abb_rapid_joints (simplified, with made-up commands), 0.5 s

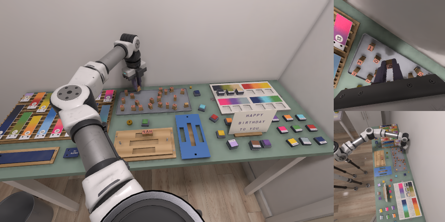R joints -30 94 93 61 86 89 112, 898 -8 62, 1 0 -100, 60 -80 0, 16. Torso joints 581. Base. Head -13 48. Camera 247 -17 571, 65 -15 -74, -22 -98 0
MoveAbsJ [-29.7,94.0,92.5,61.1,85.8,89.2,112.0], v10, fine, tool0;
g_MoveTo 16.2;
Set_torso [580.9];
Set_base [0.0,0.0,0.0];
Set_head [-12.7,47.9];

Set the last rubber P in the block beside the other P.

MoveAbsJ [-41.5,95.9,90.9,83.4,84.3,89.6,89.2], v200, fine, tool0;
g_MoveTo 9.2;
Set_base [-0.2,-0.1,0.0];
